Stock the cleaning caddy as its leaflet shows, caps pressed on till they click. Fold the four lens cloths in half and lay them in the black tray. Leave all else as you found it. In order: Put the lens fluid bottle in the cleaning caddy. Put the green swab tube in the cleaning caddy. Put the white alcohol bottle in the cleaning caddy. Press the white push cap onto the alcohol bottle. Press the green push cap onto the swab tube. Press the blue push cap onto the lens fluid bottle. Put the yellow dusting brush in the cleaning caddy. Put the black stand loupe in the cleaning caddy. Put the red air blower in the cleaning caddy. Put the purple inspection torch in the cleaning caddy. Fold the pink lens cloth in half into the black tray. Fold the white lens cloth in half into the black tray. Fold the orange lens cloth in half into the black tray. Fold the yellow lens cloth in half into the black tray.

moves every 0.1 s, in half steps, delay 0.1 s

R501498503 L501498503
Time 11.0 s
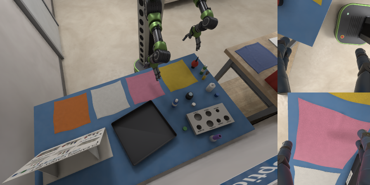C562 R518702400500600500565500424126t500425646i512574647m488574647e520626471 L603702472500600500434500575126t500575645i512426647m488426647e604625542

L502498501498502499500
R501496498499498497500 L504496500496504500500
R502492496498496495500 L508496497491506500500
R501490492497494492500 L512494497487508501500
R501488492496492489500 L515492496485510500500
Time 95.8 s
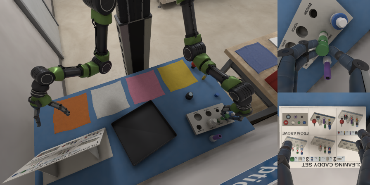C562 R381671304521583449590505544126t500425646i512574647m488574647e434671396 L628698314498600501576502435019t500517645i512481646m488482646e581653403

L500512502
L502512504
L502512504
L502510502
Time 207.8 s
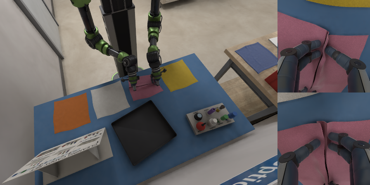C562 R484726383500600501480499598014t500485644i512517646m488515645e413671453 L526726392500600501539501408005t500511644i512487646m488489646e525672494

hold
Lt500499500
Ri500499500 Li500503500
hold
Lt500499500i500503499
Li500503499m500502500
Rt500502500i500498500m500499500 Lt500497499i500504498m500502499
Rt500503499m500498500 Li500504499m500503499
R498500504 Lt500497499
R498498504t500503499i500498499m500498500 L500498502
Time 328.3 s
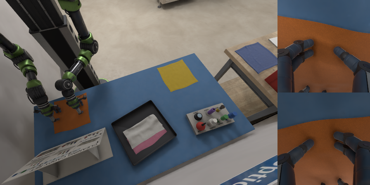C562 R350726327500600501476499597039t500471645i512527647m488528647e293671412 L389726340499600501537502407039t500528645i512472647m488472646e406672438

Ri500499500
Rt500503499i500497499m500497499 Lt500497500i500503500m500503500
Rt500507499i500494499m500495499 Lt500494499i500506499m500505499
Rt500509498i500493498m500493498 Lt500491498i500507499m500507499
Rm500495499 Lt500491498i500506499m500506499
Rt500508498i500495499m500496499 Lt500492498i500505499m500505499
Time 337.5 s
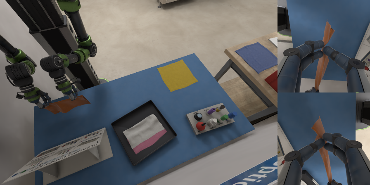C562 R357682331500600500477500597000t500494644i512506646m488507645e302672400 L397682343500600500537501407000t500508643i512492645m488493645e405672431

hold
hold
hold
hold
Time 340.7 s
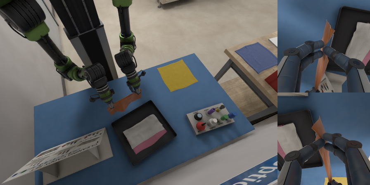C562 R454682329500600500454500589000t500494644i512506646m488507645e384672383 L489682350499600500559501419000t500508643i512492645m488493645e476672437

hold
hold
hold
hold
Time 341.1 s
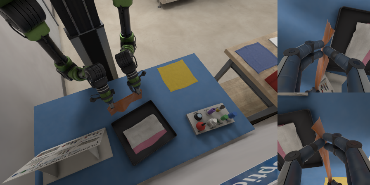C562 R454682329500600500454500589000t500494644i512506646m488507645e384672383 L489682350500600500559501419000t500508643i512492645m488493645e476672437

hold
R503500497 L503500497
R506498491 L506498491
R513498481 L513498481498500500500
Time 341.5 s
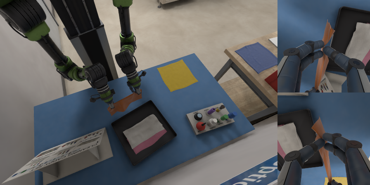C562 R455682328500600500454500589000t500494644i512506646m488507645e385672383 L490682350500600500559501419000t500508643i512492645m488493645e476672437

R522498470498500500500 L522498470
R531500458 L531500460
R537500450497500497500 L537500452497500497500
R541500444497500497500 L541500444
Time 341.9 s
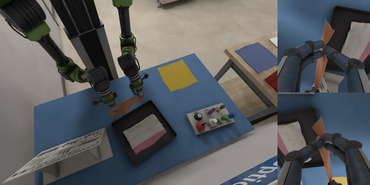C562 R458682323500600500454501589000t500494644i512506646m488507645e388671380 L494682344500600500559500419000t500508643i512492645m488493645e476671433

R541498442 L544500441497500497500
R544498441496500499500 L544500441497500497500
R544498439496500499500 L544498441
R544500439495500497500 L542498440497500497500
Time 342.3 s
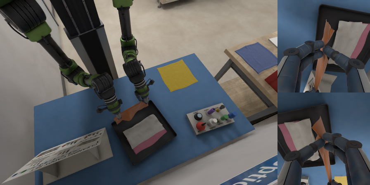C562 R467682311501600498454502589000t500494644i512506646m488507645e398669373 L502682333501600498559498419000t500508643i512492645m488493645e479669422

R544498439 L544498439494500499500
R542498440 L544500441
R544498441496498499500 L544498441497500497500
R544500441 L544498441497500497500
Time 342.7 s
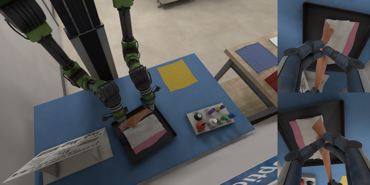C562 R475682300502600496454505589000t500494644i512506646m488507645e405667366 L510682322502600496559496419000t500508643i512492645m488493645e482667413

R544500441497500497500 L542498440495500497500
R542498440497500497500 L544498441
R542498440495500497500 L542500440497500497500
R539500444 L541502444497500497500
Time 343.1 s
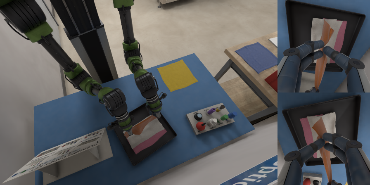C562 R483682290503600494454506588000t500494644i512506646m488507645e412663359 L518682311503600494558493419000t500508643i512492645m488493645e485663405

R536504449 L536504449
R529506458497500497500 L529506458496500499500
R525508465 L523508465494500499500
R520512470495500497500 L519512472
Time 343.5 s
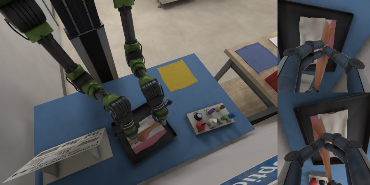C562 R488683282504600493454508588000t500494644i512506646m488507645e416660355 L523683304504600493558492419000t500508643i512492645m488493645e488661400

R517514473 L517514473497500497500
R517518475 L517516475497500497500
R515518475496500499500 L516518477497500497500
R512518478 L514516479
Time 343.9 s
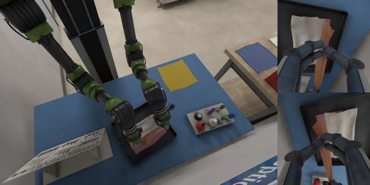C562 R491686277505599491454510588000t500494644i512506646m488507645e418658353 L526686299505599491558490419000t500508643i512492645m488493645e489659397

R511512482497500497500 L511514482497500497500
R506506491
hold
hold
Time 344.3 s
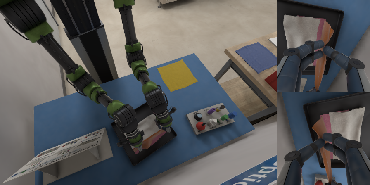C562 R493688274506599490454512588000t500494644i512506646m488507645e419657351 L528688296507599490558488420000t500508643i512492645m488493645e490658396

hold
hold
hold
hold
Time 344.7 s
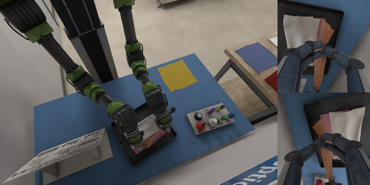C562 R493688274506599490454512588000t500494644i512506646m488507645e419657351 L528688296507599490558488420000t500508643i512492645m488493645e490658396

hold
L500498502
hold
hold
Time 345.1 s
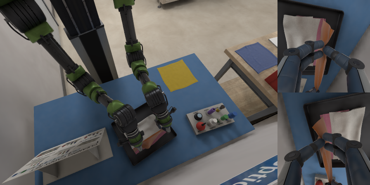C562 R493688274506599490454512588000t500494644i512506646m488507645e419657351 L528688296507599490558488420000t500508643i512492645m488493645e490658396

hold
hold
hold
hold
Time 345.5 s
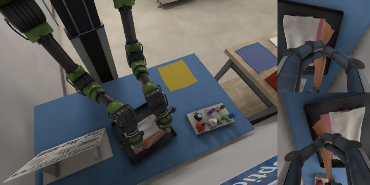C562 R493688274506599490454512588000t500494644i512506646m488507645e419657351 L528688296507599490558488420000t500508643i512492645m488493645e490658396

hold
hold
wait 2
R498502501 L497502503
R498506501 L497506503500500502500
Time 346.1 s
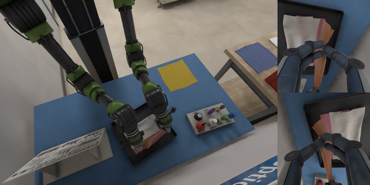C562 R493688274506599490454512588000t500494644i512506646m488507645e419657351 L528689296507599490558488420000t500508643i512492645m488493645e490658396

R495512505 L497510505
R494514507 L496512507
R494516509 L494514509
R493514511 L493516511
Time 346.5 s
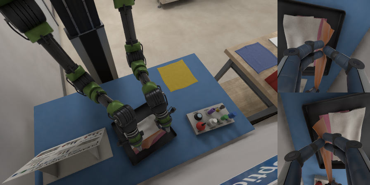C562 R493691275506599490454512588000t500494644i512506646m488507645e418658352 L528691296506599490558488420000t500508643i512492645m488493645e489659397

R493516511498498500500 L493516511
R493516511 L493516511499500498500
R496518507496500499500 L496516509497500497500
R497516505495500497500 L497518505495500497500
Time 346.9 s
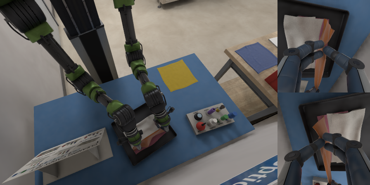C562 R492694276507599489453513587000t500494644i512506646m488507645e417659354 L527694298506599489558487420000t500508643i512492645m488493645e489660398

R497518503495500497500 L499518504495500497500
R498518501493500496500 L498518501493500496500
R500520502493500496500 L498518501493500496500
R499520504493500494500 L497518503493500496500
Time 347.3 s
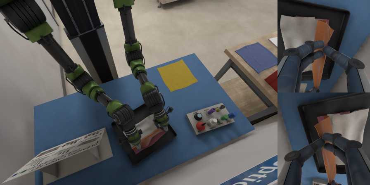C562 R492697276509598485454517587000t500494644i512506646m488507645e414661356 L527697298509599485558483420000t500508643i512492645m488493645e487662402

R496518507493500494500 L497518505493500494500
R494516509491500496500 L496518509491500494500
R494514509493500496500 L493516511
R493514511495500497500 L493512511495500497500
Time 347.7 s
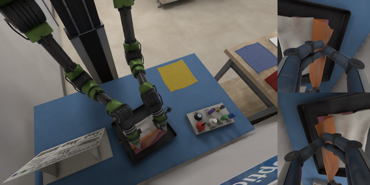C562 R491701277512597481454523586000t500494644i512506646m488507645e412663359 L526701299512597481557478421000t500508643i512492645m488493645e486664406

R494510509497500497500 L496508509
R497504505
L498500501498500500500
hold
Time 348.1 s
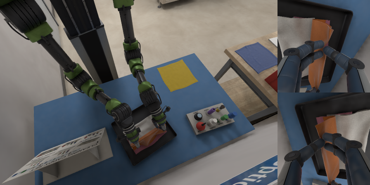C562 R491702278513597479455524586000t500494644i512506646m488507645e410664360 L526702300513597480557476421000t500508643i512492645m488493645e485664407

hold
L500498502
hold
R497500503498500500500 L499500506
R494504509497500497500 L496506509497500497500
R490510514495500497500 L490510514495500497500
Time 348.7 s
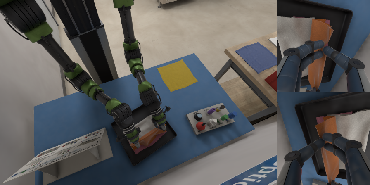C562 R491702278513597479455525586000t500494644i512506646m488507645e410664361 L526702300513597479557476421000t500508643i512492645m488493645e485665408

R489514520493500496500 L487514517491500496500
R486516521491500494500 L486516521491500494500
R486518521489500493500 L488518522491500494500
R486518521489500493500 L486518521489500493500
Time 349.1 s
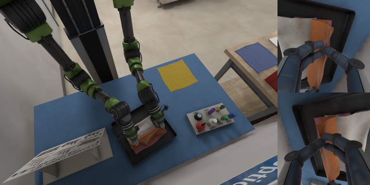C562 R489705281516595475456530585000t500494644i512506646m488507645e405667365 L524705302515596475556471423000t500508643i512492645m488493645e483667414

R486518521491500494500 L486518521489500493500
R486518521491500496500 L486518521491500494500
R488516522493500496500 L486516521493500496500
R486518521493500496500 L486518523493500496500
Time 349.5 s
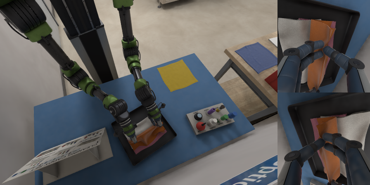C562 R487707283519594470457535583000t500494644i512506646m488507645e402668369 L522707305519594470555465424000t500508643i512492645m488493645e481669419

R486516521495500497500 L486518523493500496500
R486518523495500497500 L488518524495500497500
R486516523493500496500 L488516522495500497500
R486516523493500496500 L486516521495500497500
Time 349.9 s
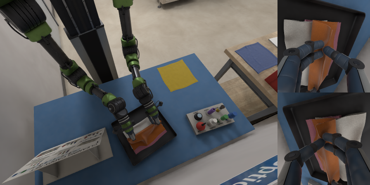C562 R485711287521592466458540581000t500494644i512506646m488507645e396670374 L520711309521592466554460426000t500508643i512492645m488493645e479670426

R486516521493500496500 L486514521493500496500
R486516521495500497500 L486514523495500497500
R486514521495500497500 L486512521495500497500
R486512521497500497500 L486514521497500497500
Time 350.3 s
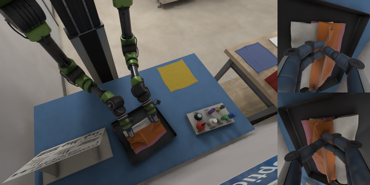C562 R482714291523590463458544580000t500494644i512506646m488507645e392671377 L518714313523590463553457427000t500508643i512492645m488493645e478671432

R487510519497500497500 L487512519497500497500
R489510520497500497500 L489510520497500497500
R489508518497500497500 L489508518497500497500
R490506514 L492506515496500499500
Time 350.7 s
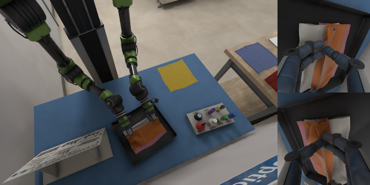C562 R481716294524589461459546579000t500494644i512506646m488507645e389671379 L516716316524589461553455428000t500508643i512492645m488493645e477671435

hold
hold
hold
hold
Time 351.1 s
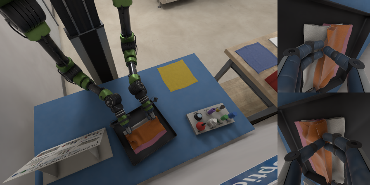C562 R480717295525588460459547579000t500494644i512506646m488507645e388671381 L515717317525588460552453429000t500508643i512492645m488493645e477672437

R499502504 L497502503
R498506508 L495504505
R496508509 L492508508
R493510511 L493508511
R493510511 L493510511
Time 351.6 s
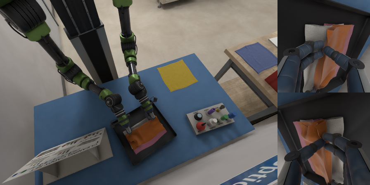C562 R480717296525588460459547579000t500494644i512506646m488507645e387671381 L514717318525588460553453429000t500508643i512492645m488493645e476672438

R493508511t500504498m500496499 L494508509
R496504509503500503500t500502499i500498499m500498499 L496506509504500501500t500499500i500501500m500501500
R496502507507500506500t500496501i500503500m500503500 L496502509507500504500t500504502i500496501m500496501
R496500507509500506500t500491502i500508501m500507501 L496500507511500507500t500508503i500493502m500493502
